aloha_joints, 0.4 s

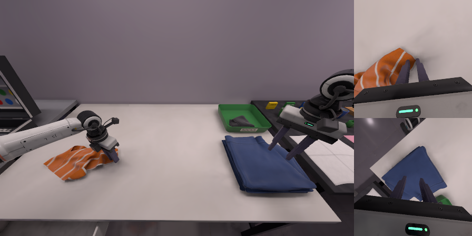R joints 98 74 -92 108 -86 95 -101, 410 -382 1002, 0 0 -100, 71 70 0, 46. L joints 69 54 -85 91 -102 79 13, 481 320 833, 1 0 -100, -41 -91 0, 22. Torso joints 398. Base. Head 0 40. Camera 155 0 1376, 77 0 -64, 0 -100 0
[1.209, 0.950, -1.476, 1.587, -1.789, 1.372, 0.222, 0.17, 1.703, 1.296, -1.601, 1.892, -1.505, 1.652, -1.755, 0.36, 0.398, 0.000, 0.000, 0.000, 0.000, 0.698]

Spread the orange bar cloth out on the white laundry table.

[1.206, 0.942, -1.478, 1.572, -1.786, 1.372, 0.216, 0.06, 1.703, 1.294, -1.602, 1.890, -1.505, 1.652, -1.755, 0.36, 0.398, 0.000, 0.000, 0.000, 0.000, 0.698]
